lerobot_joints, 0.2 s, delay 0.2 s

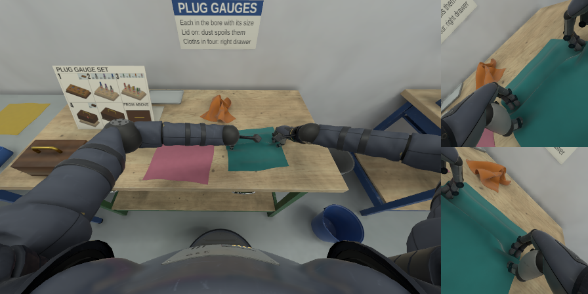R joints 80 58 -111 101 40 -37 63, 560 -277 915, 2 0 -100, 99 17 2, 14, tips 15 35 123, 23 63 125, 6 64 125, -10 41 64, -22 39 58. L joints 71 11 -99 88 33 -70 85, 550 -55 915, 1 0 -100, -99 11 -1, 22, tips 15 -29 124, 24 -66 126, 6 -65 125, -10 -40 66, -21 -39 60. Torso joints 792. Base. Head 0 54. Camera 121 0 1493, 58 0 -81, 0 -100 0
{"right_j1.pos": 80.0, "right_j2.pos": 58.4, "right_j3.pos": -110.5, "right_j4.pos": 101.4, "right_j5.pos": 39.8, "right_j6.pos": -37.2, "right_j7.pos": 62.9, "right_grip.pos": 14, "right_thumb_x.pos": 15.4, "right_thumb_y.pos": 34.8, "right_thumb_z.pos": 123.5, "right_index_x.pos": 23.4, "right_index_y.pos": 63.0, "right_index_z.pos": 125.2, "right_middle_x.pos": 5.9, "right_middle_y.pos": 64.2, "right_middle_z.pos": 124.9, "right_ring_x.pos": -9.8, "right_ring_y.pos": 40.6, "right_ring_z.pos": 63.8, "right_little_x.pos": -21.6, "right_little_y.pos": 38.9, "right_little_z.pos": 58.0, "left_j1.pos": 71.2, "left_j2.pos": 10.6, "left_j3.pos": -99.1, "left_j4.pos": 87.7, "left_j5.pos": 33.0, "left_j6.pos": -70.3, "left_j7.pos": 85.5, "left_grip.pos": 22, "left_thumb_x.pos": 14.8, "left_thumb_y.pos": -29.2, "left_thumb_z.pos": 124.3, "left_index_x.pos": 23.9, "left_index_y.pos": -66.1, "left_index_z.pos": 125.8, "left_middle_x.pos": 6.1, "left_middle_y.pos": -65.5, "left_middle_z.pos": 125.3, "left_ring_x.pos": -9.6, "left_ring_y.pos": -40.1, "left_ring_z.pos": 66.0, "left_little_x.pos": -21.3, "left_little_y.pos": -39.3, "left_little_z.pos": 59.8, "t1.pos": 791.5, "forward.pos": 0.0, "left.pos": 0.0, "turn_left.pos": 0.0, "pan.pos": 0.1, "tilt.pos": 54.4}

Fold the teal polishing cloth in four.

{"right_j1.pos": 79.8, "right_j2.pos": 58.6, "right_j3.pos": -110.5, "right_j4.pos": 101.8, "right_j5.pos": 39.5, "right_j6.pos": -37.4, "right_j7.pos": 63.1, "right_grip.pos": 18, "right_thumb_x.pos": 15.3, "right_thumb_y.pos": 31.9, "right_thumb_z.pos": 123.7, "right_index_x.pos": 23.5, "right_index_y.pos": 64.0, "right_index_z.pos": 125.5, "right_middle_x.pos": 5.9, "right_middle_y.pos": 64.8, "right_middle_z.pos": 125.2, "right_ring_x.pos": -9.8, "right_ring_y.pos": 40.4, "right_ring_z.pos": 65.0, "right_little_x.pos": -20.6, "right_little_y.pos": 38.9, "right_little_z.pos": 59.1, "left_j1.pos": 70.8, "left_j2.pos": 10.7, "left_j3.pos": -99.3, "left_j4.pos": 88.8, "left_j5.pos": 32.4, "left_j6.pos": -71.1, "left_j7.pos": 86.2, "left_grip.pos": 20, "left_thumb_x.pos": 15.6, "left_thumb_y.pos": -32.2, "left_thumb_z.pos": 123.2, "left_index_x.pos": 23.0, "left_index_y.pos": -62.6, "left_index_z.pos": 124.9, "left_middle_x.pos": 6.1, "left_middle_y.pos": -63.7, "left_middle_z.pos": 124.3, "left_ring_x.pos": -9.6, "left_ring_y.pos": -40.1, "left_ring_z.pos": 65.0, "left_little_x.pos": -21.3, "left_little_y.pos": -39.3, "left_little_z.pos": 58.9, "t1.pos": 791.2, "forward.pos": 0.2, "left.pos": 0.0, "turn_left.pos": 0.0, "pan.pos": 0.1, "tilt.pos": 54.4}
